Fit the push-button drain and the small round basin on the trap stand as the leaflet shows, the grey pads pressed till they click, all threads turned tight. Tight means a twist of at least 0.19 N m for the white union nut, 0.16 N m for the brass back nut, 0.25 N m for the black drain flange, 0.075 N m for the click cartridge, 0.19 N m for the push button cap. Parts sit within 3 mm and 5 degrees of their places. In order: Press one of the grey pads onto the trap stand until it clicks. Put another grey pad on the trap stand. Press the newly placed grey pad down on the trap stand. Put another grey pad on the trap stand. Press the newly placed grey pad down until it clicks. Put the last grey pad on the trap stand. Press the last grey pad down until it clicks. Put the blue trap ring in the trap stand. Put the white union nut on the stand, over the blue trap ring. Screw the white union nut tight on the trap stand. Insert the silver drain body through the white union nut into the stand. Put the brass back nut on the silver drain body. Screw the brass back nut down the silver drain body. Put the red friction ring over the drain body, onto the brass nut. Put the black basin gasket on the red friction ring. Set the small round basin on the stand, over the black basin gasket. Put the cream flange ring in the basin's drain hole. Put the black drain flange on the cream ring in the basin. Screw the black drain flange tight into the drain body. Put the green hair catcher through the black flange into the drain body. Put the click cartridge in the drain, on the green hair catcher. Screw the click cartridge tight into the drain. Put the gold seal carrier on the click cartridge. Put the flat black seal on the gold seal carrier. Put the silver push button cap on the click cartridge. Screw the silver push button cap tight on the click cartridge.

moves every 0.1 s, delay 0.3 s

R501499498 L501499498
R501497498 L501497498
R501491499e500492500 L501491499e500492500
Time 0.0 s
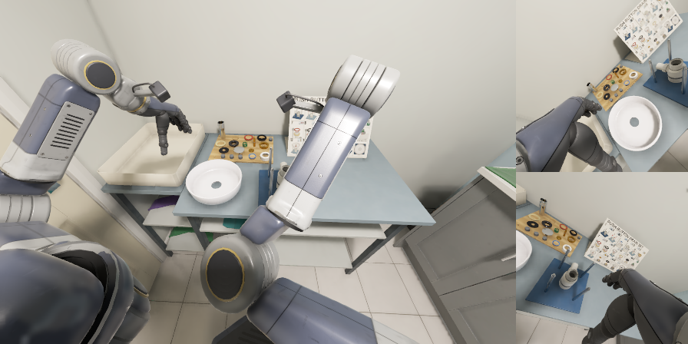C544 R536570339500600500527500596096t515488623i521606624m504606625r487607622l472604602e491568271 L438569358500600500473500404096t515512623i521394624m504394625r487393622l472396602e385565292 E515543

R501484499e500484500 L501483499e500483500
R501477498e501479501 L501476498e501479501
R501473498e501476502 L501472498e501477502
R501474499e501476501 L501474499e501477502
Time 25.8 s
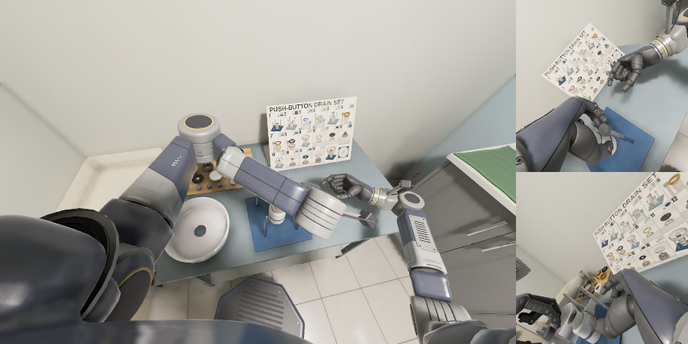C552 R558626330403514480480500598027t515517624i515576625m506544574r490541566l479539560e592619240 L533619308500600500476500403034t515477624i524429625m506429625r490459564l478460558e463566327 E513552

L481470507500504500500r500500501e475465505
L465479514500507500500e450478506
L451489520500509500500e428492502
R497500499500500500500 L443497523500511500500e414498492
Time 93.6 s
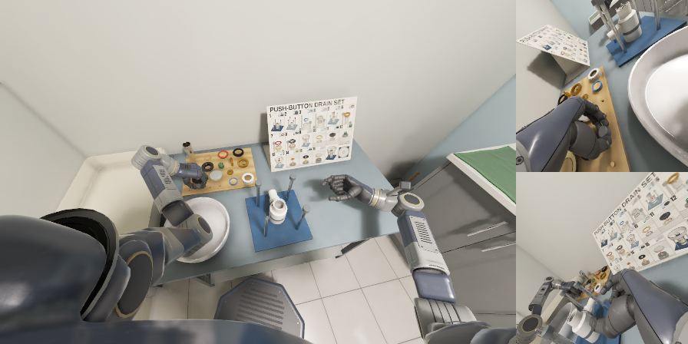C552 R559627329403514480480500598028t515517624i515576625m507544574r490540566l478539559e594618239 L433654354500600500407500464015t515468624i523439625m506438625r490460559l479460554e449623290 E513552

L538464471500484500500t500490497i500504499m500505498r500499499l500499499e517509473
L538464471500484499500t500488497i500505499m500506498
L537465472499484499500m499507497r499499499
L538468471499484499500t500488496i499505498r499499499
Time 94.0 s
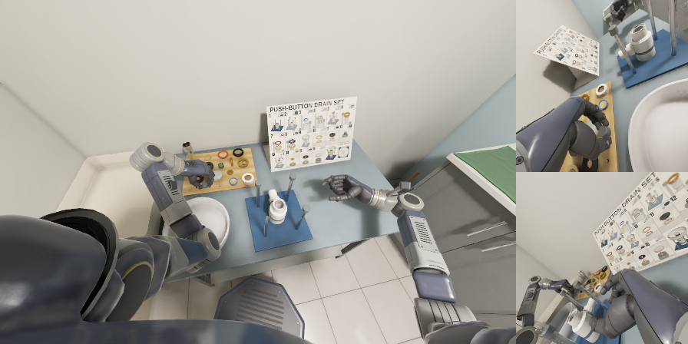C552 R559627329403514480480500598028t515517624i515576625m507544574r490540566l478539559e593618240 L446639344499600501416500446015t515468624i523439625m506438625r490459557l478459552e456627281 E513552

L540471470499484499500t500488496m499508497
L541475469500483500500m500508497r500499499
L541479469500482500500
L536485473500484499500
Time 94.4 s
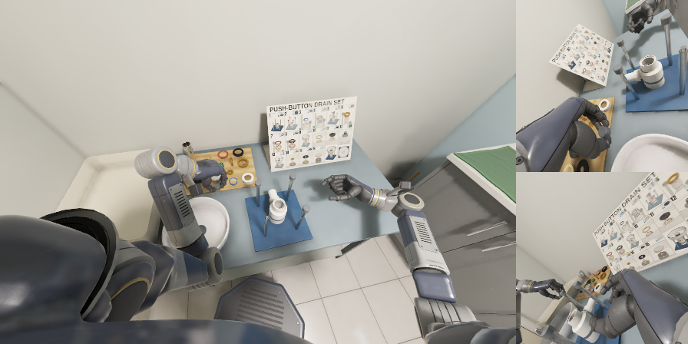C552 R559627329403514480480500598028t515517624i515576625m507544574r490540566l478539559e593618240 L463623331500600501431500427014t515467624i524440625m506438625r490458556l478458551e459630270 E513552

L530490477499487499500
L527493479499489499500e507499493
L523494483500490499500e517497489
L518495486500492499500e522496486
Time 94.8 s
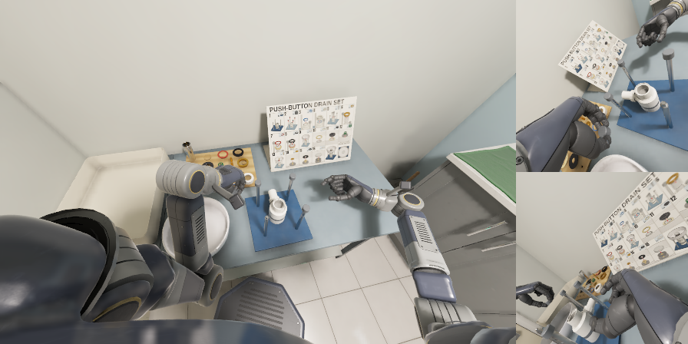C552 R559627329403514480480500598028t515517624i515576625m507544574r490540566l478539559e593618240 L480615319499600501451500413014t515467624i524440624m506438625r490457556l478458551e459631263 E513552

L515496487499494500500e521496486
L514497488499495500500t500489497i499504499e518496487
L514497489500495500500t499492498i499502500m500506498e515496487
L514497489500494500500e514496487
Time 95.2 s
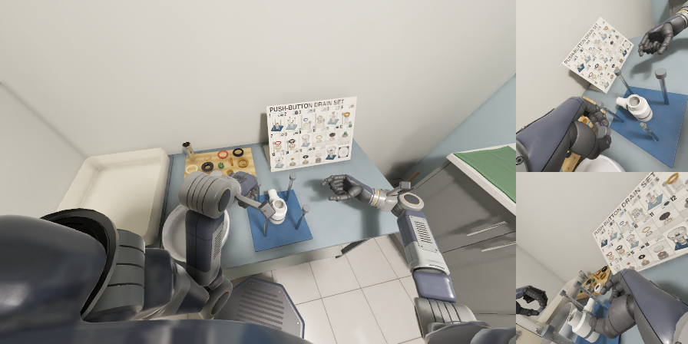C552 R559627329403514480480500598028t515517624i515576625m507544574r490540566l478539559e593618240 L490613312500600500464500407014t515467624i524440624m506438625r490457556l478458551e465630258 E513552

L516498487500493500500e510496486
L521502483500491500500i500503499e504498485
L521504483500491500500t500490497i500504499m500507497e499500488
L511503490500495500500t500489497m500508497e499500494
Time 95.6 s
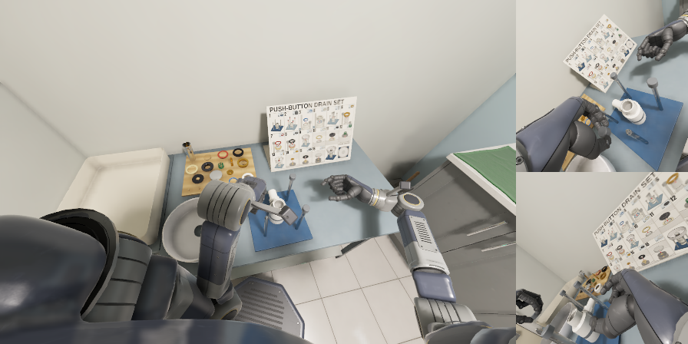C552 R559627329403514480480500598028t515517624i515576625m507544574r490540566l478539559e593618240 L497612307500600500473500404014t515468624i523439625m506438625r490457556l478458551e472629252 E513552

Lt500487496i499505498
Lt500489497i499504499
Lt500492498i499502499m500506497
L499499499
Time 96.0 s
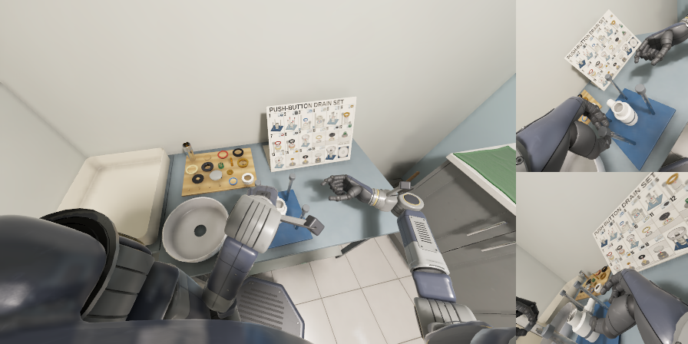C552 R559627330403514480480500598028t515517624i515576625m507544574r490540566l478539559e593618240 L503613302500600500483500402014t515468624i524440625m506438625r490457556l478458551e472628247 E513552

hold
hold
hold
hold
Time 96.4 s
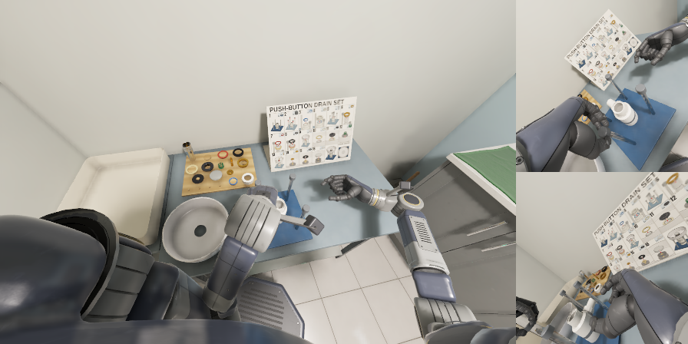C552 R559627329403514480480500598028t515517624i515576625m507544574r490540566l478539559e593618240 L504613302500600500482500402014t514468624i523440625m507438625r490457556l478458551e472628247 E513552

hold
hold
hold
L498500500
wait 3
L499504499
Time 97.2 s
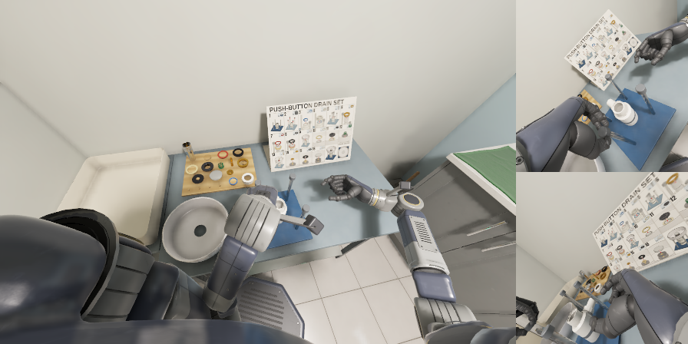C552 R559627330403514480480500598028t515517624i515576625m507544574r490540566l478539559e593618240 L503613302500600500482500402014t514468624i523440625m507438625r490457556l478458551e472628247 E513552

L499507500
L498507500
L498506500
L499505499
L499504499
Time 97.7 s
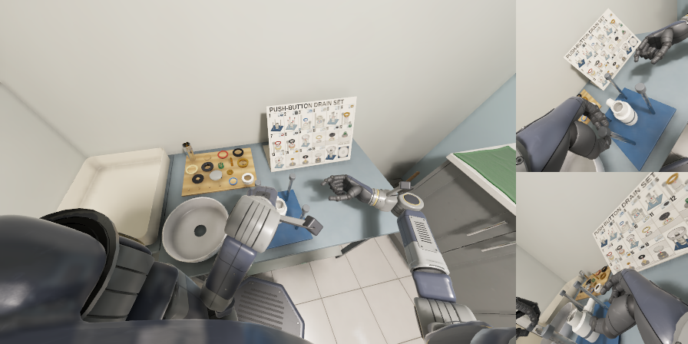C552 R559627330403514480480500598028t515517624i515576625m507544574r490540566l478539559e593618240 L503615302500600500482500402014t514468624i523440625m507438625r490457556l478458551e470629248 E513552

L499503499
hold
Lt501489497i500502500m499507498
Lt501491498i500501500m499506498
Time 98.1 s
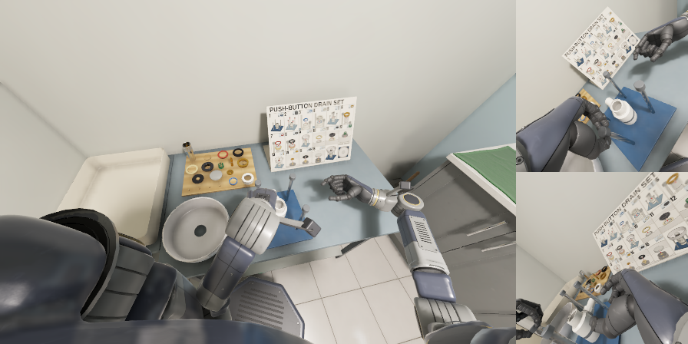C552 R559627330403514480480500598028t515517624i515576625m507544574r490540566l478539559e593618240 L503617303500600500482500402014t515468624i523440624m507438625r490457556l478458551e466630248 E513552

hold
hold
hold
hold
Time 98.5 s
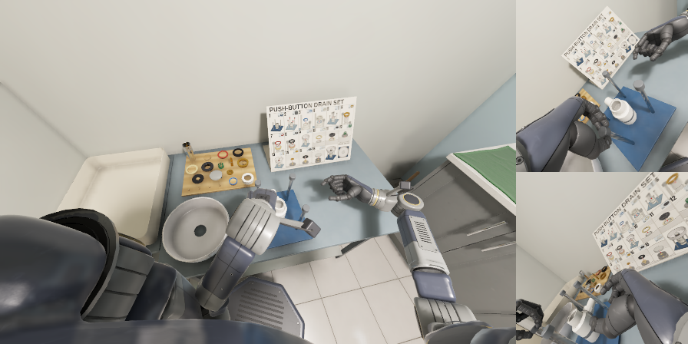C552 R559627330403514480480500598028t515517624i515576625m507544574r490540566l478539559e593618240 L503618303500600500482500402014t515468624i524439625m506439625r490457556l478458551e466630248 E513552

L499501499
L499503499t499493498m500504498
Lt500498500i500501500m500501500
Lt500501500i500499500m500499500
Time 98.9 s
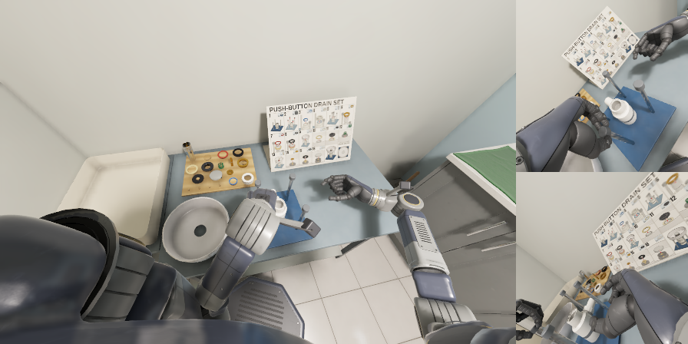C552 R559627330403514480480500598028t515517624i515576625m507544574r490540566l478539559e593618240 L503618303500600500482500402014t516468624i524439625m506439625r490457556l478458551e466630248 E513552

Lt500502500i500498500m500498500
Lt500503500i500496500m500496500
Lt500504500i500495500m500495500
Lt499506500i500495500m500495500r500500503l501502503
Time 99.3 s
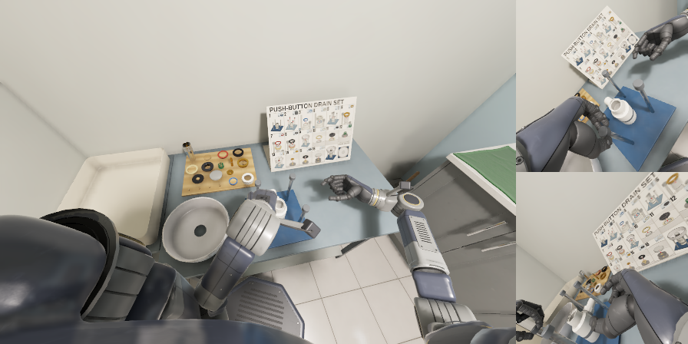C552 R559627330403514480480500598028t515517624i515576625m507544574r490540566l478539559e593618240 L503618302500600500482500402017t516469625i524438625m506438625r490457556l478458551e465630248 E513552

Li500496500r500501503l500501503
Lr500502507l501502505
Lr500501504l500501503
L499499499t500499500m500499501
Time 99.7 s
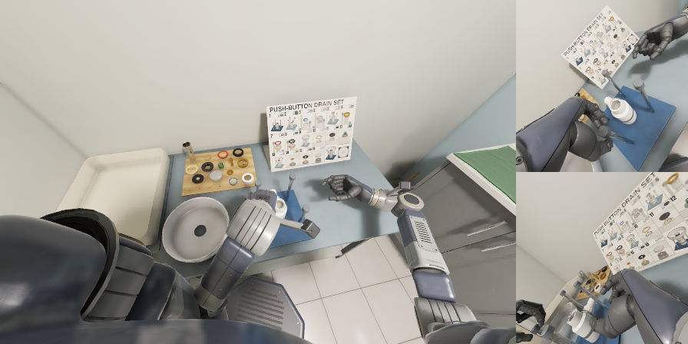C552 R559627329403514480480500598028t515517624i515576625m507544574r490540566l478539559e593618240 L503619302500600500482500402027t516474625i524433625m506432625r490458557l479459552e465630248 E513552

L498495498r500500502l500500502
L498490498
L499488497r500500502
L499488497r500500502l500500502
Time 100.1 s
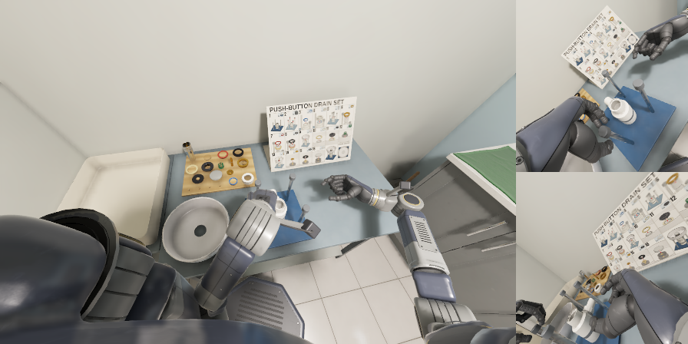C552 R559627329403514480480500598028t515517624i515576625m507544574r490540566l478539559e593618240 L503618302500600500482500402030t515476625i524431625m506431625r490459562l478460556e465630248 E513552

Lt500501500r500500502
hold
L498499500
Lt500494500i500504501m500506500
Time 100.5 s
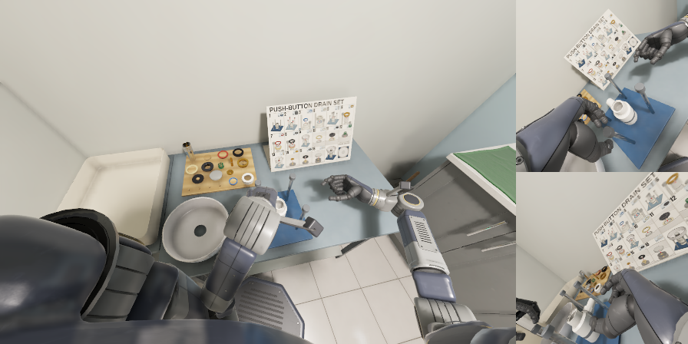C552 R559627330403514480480500598028t515517624i515576625m507544574r490540566l478539559e593618240 L503613301500600500482500402029t515475625i524431625m506430626r490459565l478460559e471629248 E513552

hold
L499500499i500505500m500506500
Lt500495500i500507500m500506500
Lt500495500i500507500m500506500
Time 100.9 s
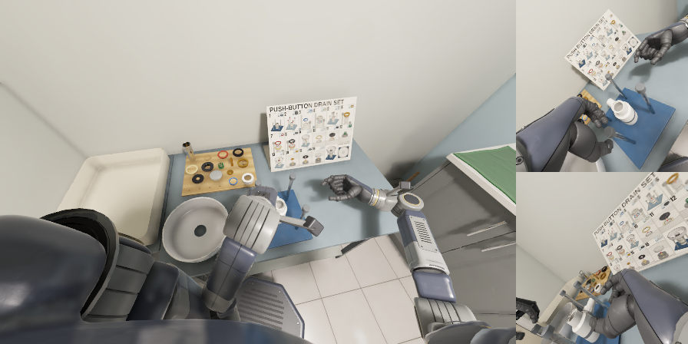C552 R559627329403514480480500598028t515517624i515576625m507544574r490540566l478539559e593618240 L503613302500600500482500402025t515473625i524433626m506433626r490459566l478460559e472628247 E513552

Lt500495500i500506500m500506500
Lt500495499i500507499m500506499
Lt500495500i500507500m500506500
Lt500495500i500506500m500506500
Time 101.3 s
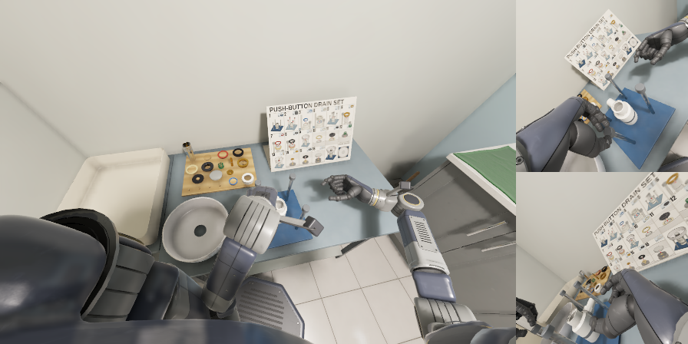C552 R559627329403514480480500598028t515517624i515576625m507544574r490540566l478539559e593618240 L503613302500600500482500402011t515467625i524440626m506441626r490459566l478460559e472628248 E513552

Li500504500
L499502499t499495500
L499505499t500496499i499503499m500502499l501500500
L499508499t500491497i498505498m500505498r500500498l501500498
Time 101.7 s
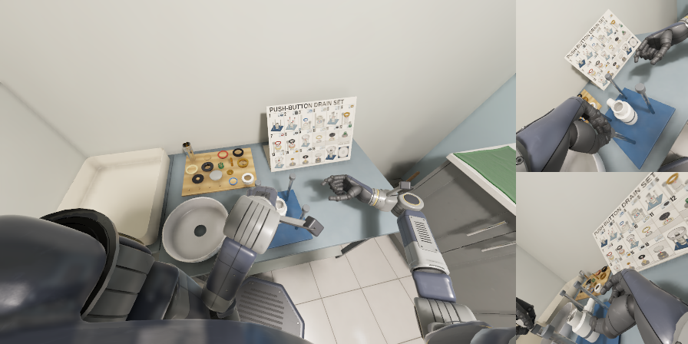C552 R559627329403514480480500598028t515517624i515576625m507544574r490540566l478539559e593618240 L503613302500600500482500402000t516461625i524448626m506448626r490459566l478460559e472628248 E513552

L499510499t501487495i498507497m500506497r500500497
L498511499t501493498i499503499m500503499l501500497
L497510498t500497499m500501500r500500497
Lt501494498i499504499m500502499r500500497l500500498
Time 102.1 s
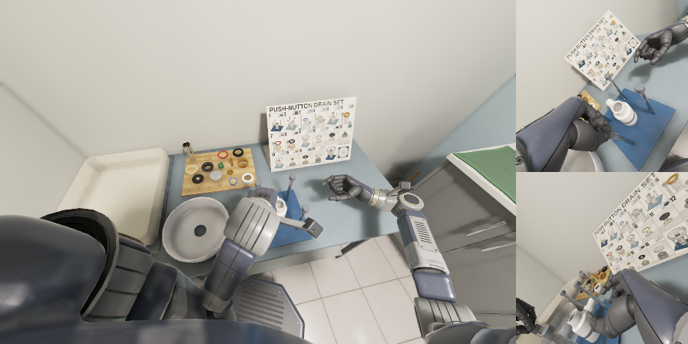C552 R559627330403514480480500598028t515517624i515576625m507544574r490540566l478539559e593618240 L504615302501600501482501402000t515458624i523450625m506451625r490459565l479460558e469629248 E513552

Li499502499m500501499r500499498
Lt501492497m500502499
Lt501491497i499502499
Lt501492498i500503499l500499499
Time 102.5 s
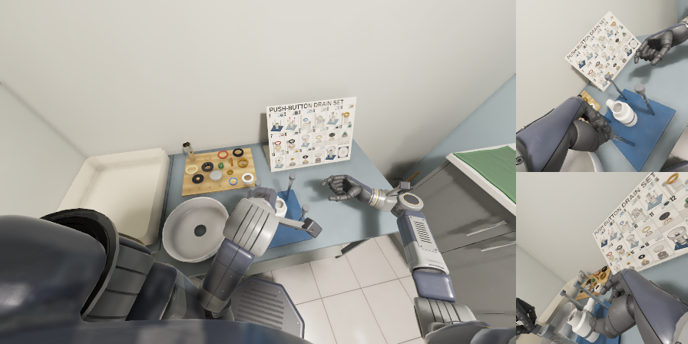C552 R559627330403514480480500598028t515517624i515576625m507544574r490540566l478539559e593618241 L504615302501600502482502402000t515459625i523452625m506452624r490459561l479460556e468629248 E513552

L497504499
L497493501
L489487511499501501500t501496498i499500500m500499500r500500501l501500501e526491500
L476486527500503500500t500508500i502489503m500488502r500500502l500500502e532487501
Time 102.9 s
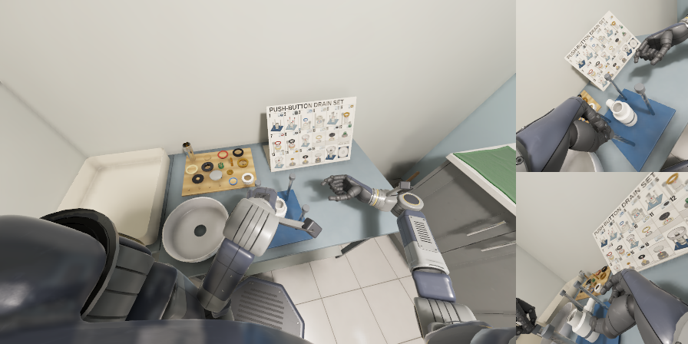C552 R559627330403514480480500598028t515517624i515576625m507544574r490540566l478539559e593618240 L503615302501600501482501402000t515459625i523452625m506452624r490458560l478460555e468629248 E513552

L467491538500505500500t500522500i501474502m501476502r500500503l500500503e538483505
L463495543501505500500t500525500i501474501m500474501e546476511
L464499544501504500500t500520500i499478498m500480499r500500502e541474523
L467504544501504500500r500500502l500500501e525481535
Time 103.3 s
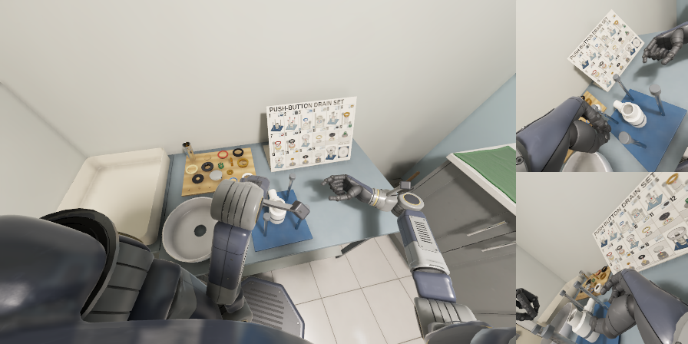C552 R559627330403514480480500598028t515517624i515576625m507544574r490540566l478539559e593618240 L497610310500600500479500402001t515462624i524448626m506445626r490458562l478460556e478626248 E513552

L470511546501503500500
L474517547501502500500t500501500r500501501l500501501
L477522547r500501501
L479525548501501500500
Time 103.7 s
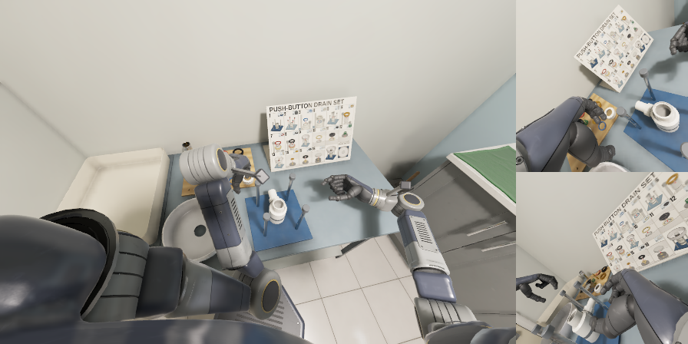C552 R559627329403514480480500598028t515517624i515576625m507544574r490540566l478539559e593618240 L482611330500600500473500404049t515485625i524422626m507421625r490459564l478460558e495616258 E513552

L481526548501501500500l501501501
L481526548501501500500
L485520537
L493509517
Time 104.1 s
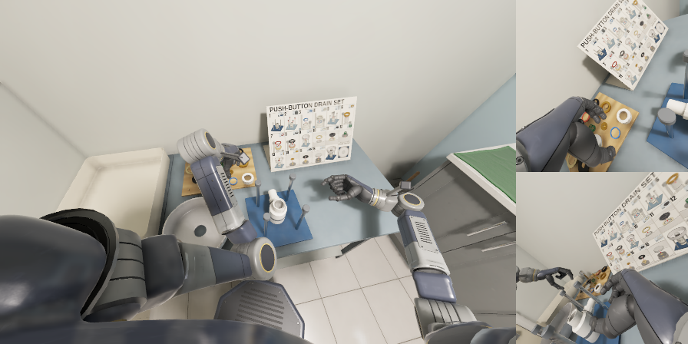C552 R559627329403514480480500598028t515517624i515576625m507544574r490540566l478539559e593618240 L473621351500600499470499404050t515486625i524421626m507420625r490459566l478460559e493614272 E513552

hold
hold
L499500499
hold
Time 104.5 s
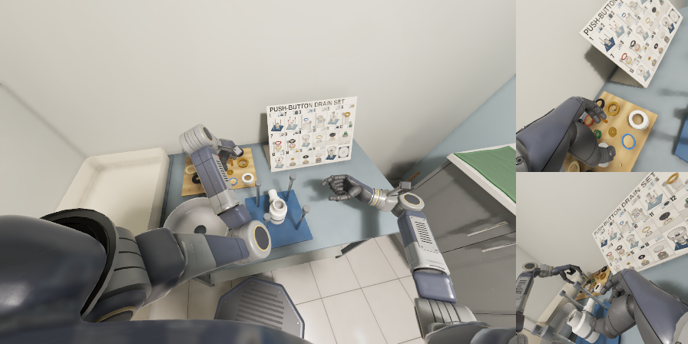C552 R559627329403514480480500598028t515517624i515576625m507544574r490540566l478539559e593618239 L469628364500600500470500405050t515486625i524421626m507420625r490460566l479461560e490613281 E513552

L498499501
L498495502501500500500e496501503
L498492504503499500500e493503503
L497490506504498500500e492503504
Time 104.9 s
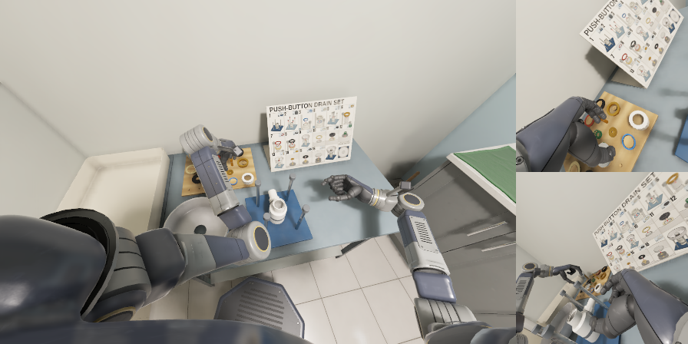C552 R559627329403514480480500598028t515517624i515576625m507544574r490540566l478539559e593618240 L469628364500600500470500405050t515486625i524421626m507420625r490460566l479461560e490613281 E513552

L496487508504498501500e491503507
L496484510504498501500e489503508
L497483511505497501500e487504508
L497482511506497501500e485505508
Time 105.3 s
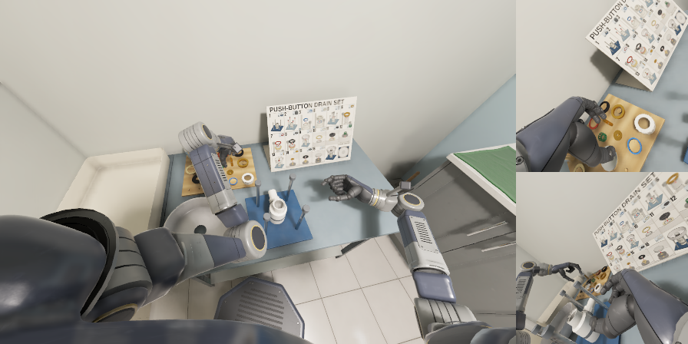C552 R559627329403514480480500598028t515517624i515576625m507544574r490540566l478539559e593618240 L468624367500600504472504404050t515486625i524421626m507420625r490460566l479461560e488614283 E513552

L497482510506498501500e482506508
L498482509506498501500e480506508
L500483508505498500500e479506508
L502485508505498500500e478506507
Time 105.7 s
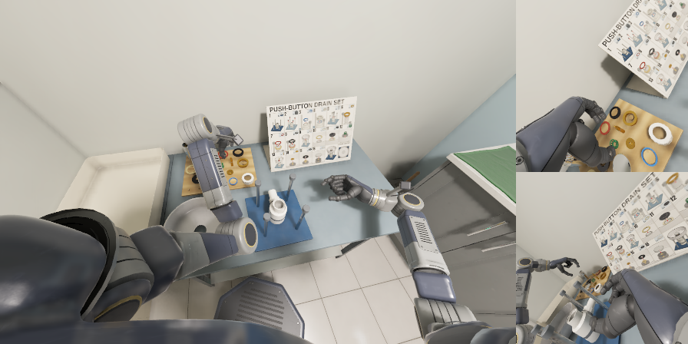C552 R559627329403514480480500598028t515517624i515576625m507544574r490540566l478539559e593618240 L467616372497599512475511404050t515486625i524421626m507420625r490460566l479461560e482616286 E513552

L503488506505498501500e477506505
L504492504504498501500e475506504
L506495502503499501500e474506504
L507499501e474505502
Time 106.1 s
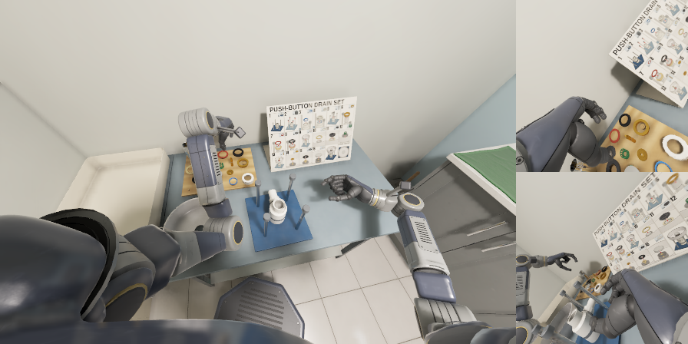C552 R559627329403514480480500598028t515517624i515576625m507544574r490540566l478539559e593618239 L467609376495598519478518404050t515486625i524421626m507420625r490460566l479461560e473619290 E513552

L509505498e475505500
L509509496500500500500e475505498
L510513494499500500500e475505498
L510516492497500500500e476504497
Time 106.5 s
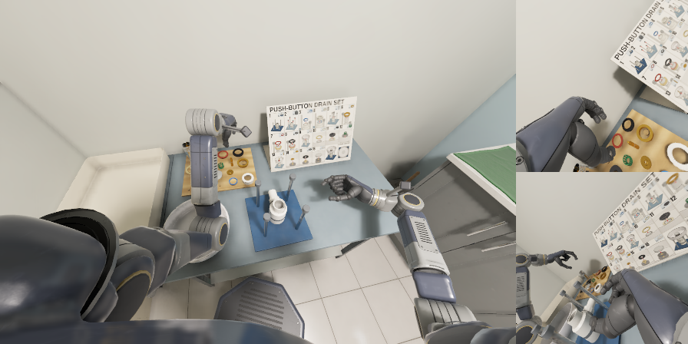C552 R559627329403514480480500598028t515517624i515576625m507544574r490540566l478539559e593618239 L470608378494597523479521404050t515486625i524421626m507420625r490460566l479461560e462621291 E513552

L509519490496500499500e477503496
L507521489496501499500e477502494
L504522489495501499500e477502495
L501521489494502499500e477501495
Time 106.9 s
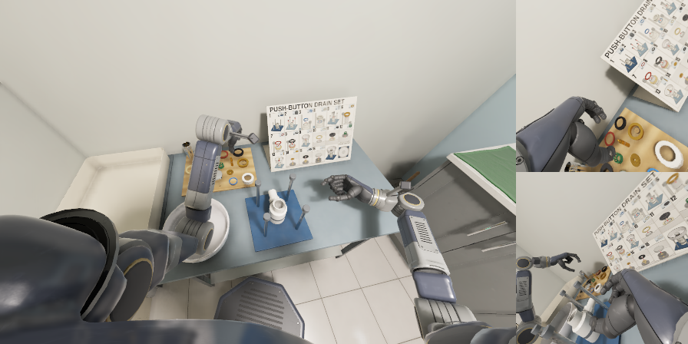C552 R559627329403514480480500598028t515517624i515576625m507544574r490540566l478539559e593618240 L475615375493598520479518404050t515486625i524421626m507420625r490460566l479461560e451623290 E513552

L496519489494503498500e478500495
L492516490494503498500e479499495
L490513491495503498500e480498496
L489510493496503498500e482498497
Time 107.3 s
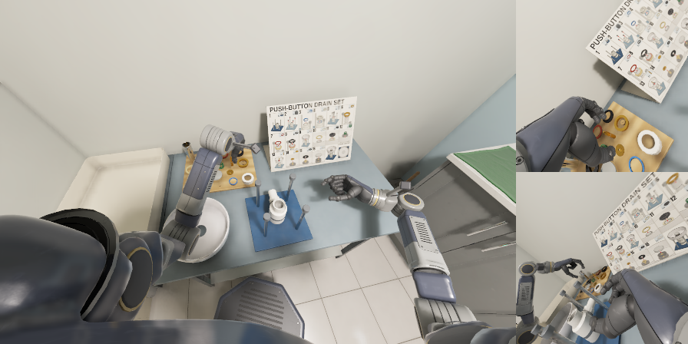C552 R559627329403514480480500598028t515517624i515576625m507544574r490540566l478539559e593618240 L477624370495599512477511403050t515486625i524421626m507420625r490460566l479461560e441624287 E513552

L489508494496503499500e484498497
L490506494496503499500e486497498
L491505494497503499500e489498497
L493504495498502499500e491499497
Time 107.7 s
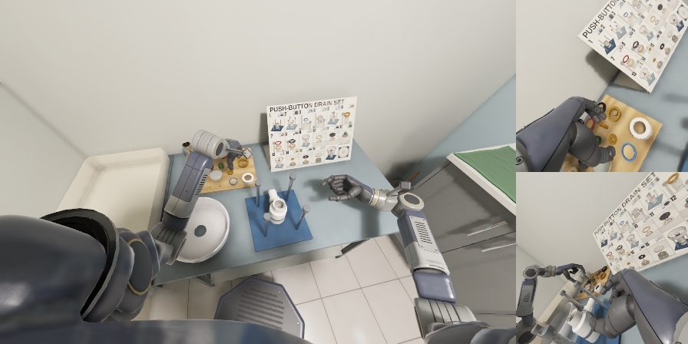C552 R559627329403514480480500598028t515517624i515576625m507544574r490540566l478539559e593618240 L473630366498600505473504404050t515486625i524421626m507420625r490460566l479461560e432624285 E513552

L495503496498501499500e494499499
Le496499500
L498500499
hold
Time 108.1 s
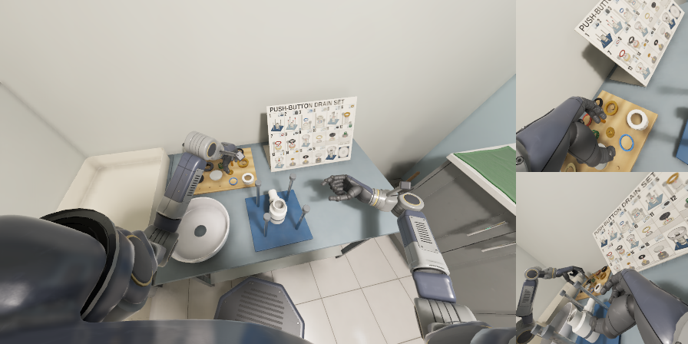C552 R559627329403514480480500598028t515517624i515576625m507544574r490540566l478539559e593618240 L469633364499600501470501405050t515486625i524421626m507420625r490460566l479461560e427623283 E513552

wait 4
L501499498
hold
hold
L499503499
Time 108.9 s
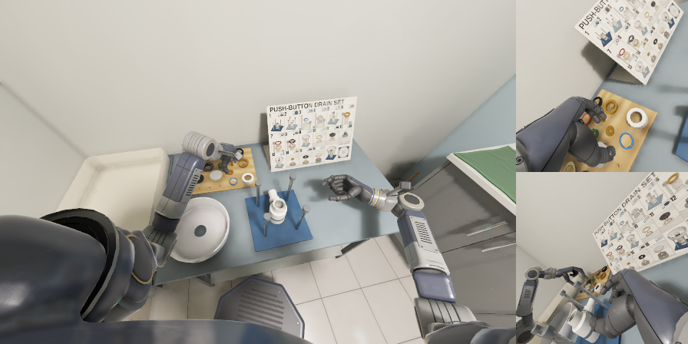C552 R559627329403514480480500598028t515517624i515576625m507544574r490540566l478539559e593618240 L469633364500600500470500405050t515486625i524421626m507420625r490460566l479461560e426623283 E513552

L499518499
L499534499500500499500
L500538499
L500533499
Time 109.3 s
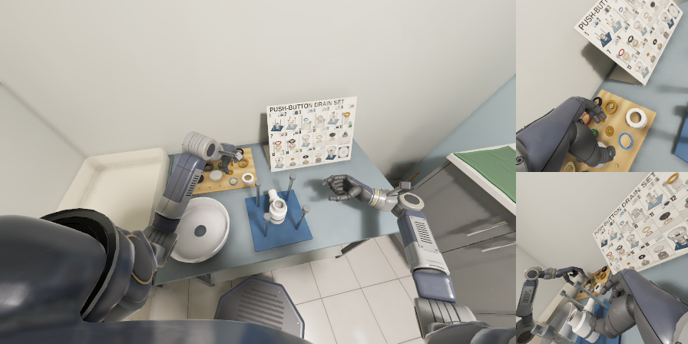C552 R559627329403514480480500598028t515517624i515576625m507544574r490540566l478539559e593618240 L469633364500600500470500405050t515486625i524421626m507420625r490460566l479461560e426623283 E513552

L500519499
hold
hold
hold
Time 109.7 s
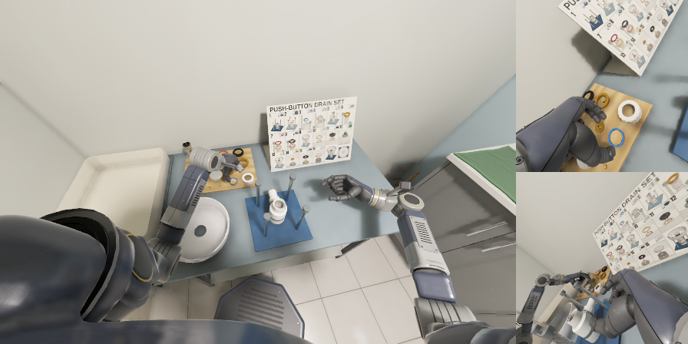C552 R559627329403514480480500598028t515517624i515576625m507544574r490540566l478539559e593618240 L469648364500600500470500405050t515486625i524421626m507420625r490460566l479461560e430628274 E513552

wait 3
L499509497
L499518495
L500518496
L500514498
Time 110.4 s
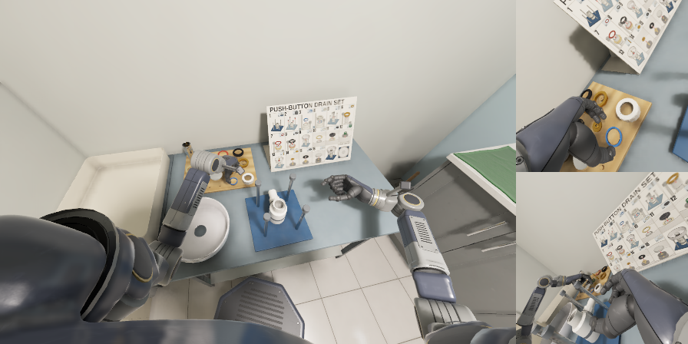C552 R559627329403514480480500598028t515517624i515576625m507544574r490540566l478539559e593618240 L469650364500600500470500405050t515486625i524421626m507420625r490460566l479461560e431628273 E513552

L499508499
hold
hold
Lt500496500i500504500m500504500
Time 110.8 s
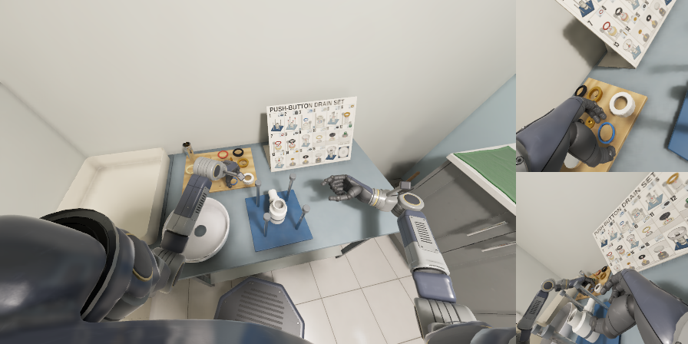C552 R559627329403514480480500598028t515517624i515576625m507544574r490540566l478539559e593618240 L469657363500600500470500405050t515486625i524421626m507420625r490460566l479461560e433629269 E513552

Lt500495500i500505500m500510500
Lt500495500i500505500m500507500
Lt500495500i500506500m500505500
Lt500495500i500505500m500503500
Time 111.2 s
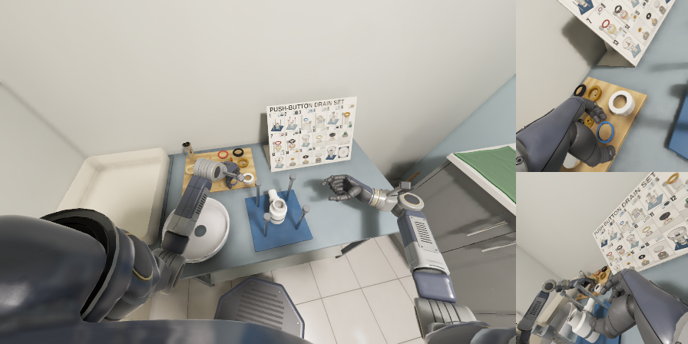C552 R559627329403514480480500598028t515517624i515576625m507544574r490540566l478539559e593618240 L469658363500600500470500405047t515484625i524423626m507422625r490460566l479461560e433630269 E513552

Li500504500
Li500501499m500501499
Lt500495499i499502499m500502499r500500498l500499498
Lr500500497l501500497
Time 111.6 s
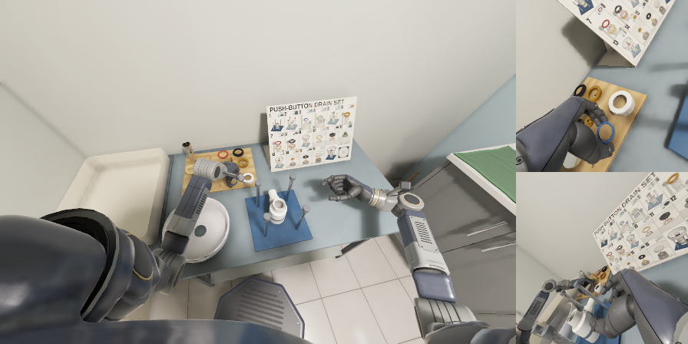C552 R559627329403514480480500598028t515517624i515576625m507544574r490540566l478539559e593618240 L469658363500600500470500405036t515479625i524429626m507429625r490460566l479461560e433630269 E513552

Lt501493499i500504500m500504500
Li500504500r500500497l500500498
Lr500500497l500500498
Lt500494499
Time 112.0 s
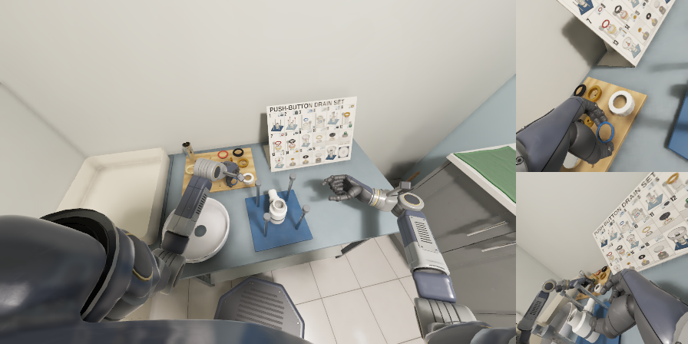C552 R559627329403514480480500598028t515517624i515576625m507544574r490540566l478539559e593618240 L469658363500600500470500405035t515479625i523429625m507429625r490460564l479461557e433630269 E513552

L500497499r500499498l500499498
L500485499
L501471498e490494514
L507459493500502500500
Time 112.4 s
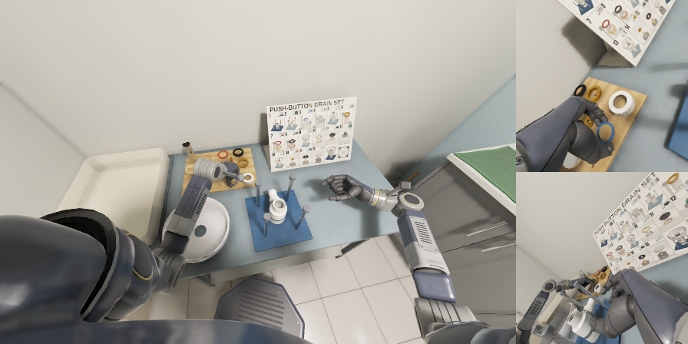C552 R559627329403514480480500598028t515517624i515576625m507544574r490540566l478539559e593618240 L469658363500600500470500405034t515479625i524430626m507430626r490460561l479461555e433630269 E513552

L514454486500503500500
L522454478500505500500
L528456473500506500500
L530457472500506500500
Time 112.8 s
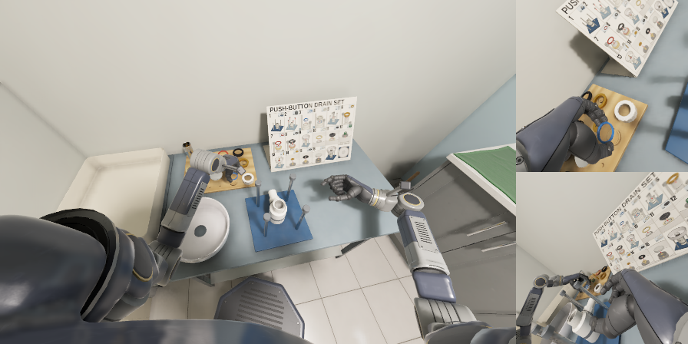C552 R559627329403514480480500598028t515517624i515576625m507544574r490540566l478539559e594618240 L471644361500600500468500405034t515479625i524430626m507430626r490459560l479460554e430628273 E513552

L530458472499506500500
L530458472499506500500e502481539
L531459472500506500500
L530465472500506500500
